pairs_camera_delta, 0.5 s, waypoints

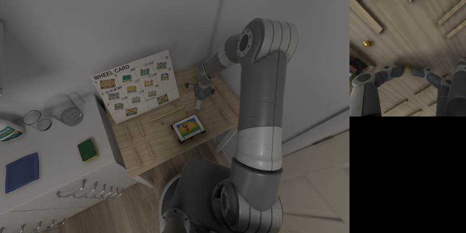R 155 -89 1006, 0 47 89, 32 -84 44, 16, tips 0 -21 157, 30 122 159, 0 18 160, -30 125 157. Base. Head 20 62. Camera 860, 0 -47 -88

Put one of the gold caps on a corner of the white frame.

position x=+0 y=+1 z=+2 grip=-13 thumb thumb_x=+0 thumb_y=+6 thumb_z=+0 index index_x=+0 index_y=+2 index_z=-2 middle middle_x=+0 middle_y=-8 middle_z=+0 ring ring_x=+0 ring_y=+0 ring_z=+0 | base forward=+0 left=+0 turn_left=+0.0
